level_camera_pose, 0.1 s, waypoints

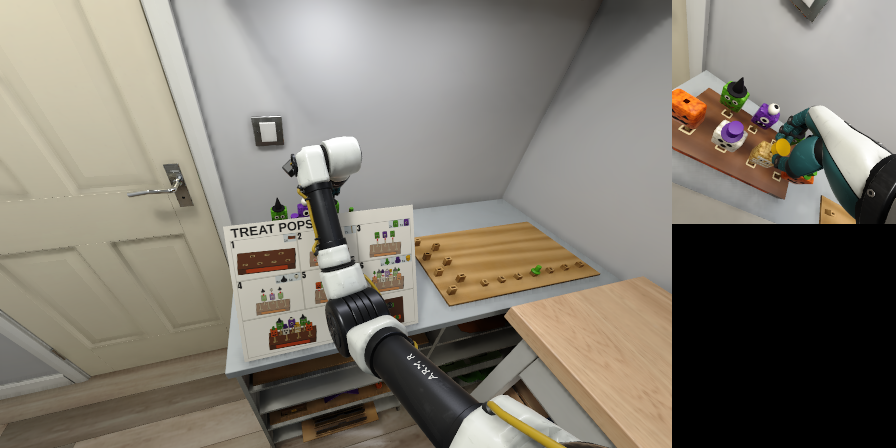R -26 387 577, -2 100 2, -24 -2 97, 20, tips 15 29 125, 24 64 125, 7 64 125, -10 42 60, -21 40 54. Base. Head -23 33. Camera 579, 2 61 79, 100 -3 0
R493597394498600502476498597020t500500500i500500500m500500500r500500500l500500500 B500500500 E500500

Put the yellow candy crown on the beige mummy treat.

R493597394498600502476498597005t501507499i500497499m499497499r500499501
